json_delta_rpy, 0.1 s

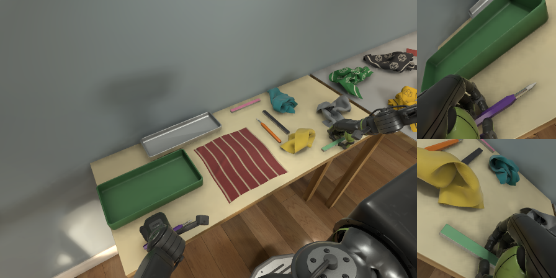R 372 -352 776, 0 0 -100, 100 -3 0, 6, tips 18 30 107, 19 57 108, 6 44 67, -10 41 59, -21 40 53. L 374 371 776, -1 0 -100, -100 -3 1, 2, tips 18 -34 106, 19 -58 108, 6 -44 65, -10 -41 58, -22 -41 52. Base. Camera 53 390 1515, 59 -32 -74, -50 -87 -2

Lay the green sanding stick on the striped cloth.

{"right": {"position": {"x": -0.1, "y": -0.5, "z": 1.5}, "grip": 0.00, "little": {"little_x": -0.3, "little_y": 0.9, "little_z": -1.0}}, "left": {"position": {"x": -0.1, "y": 0.0, "z": 2.1}, "grip": 0.00}}
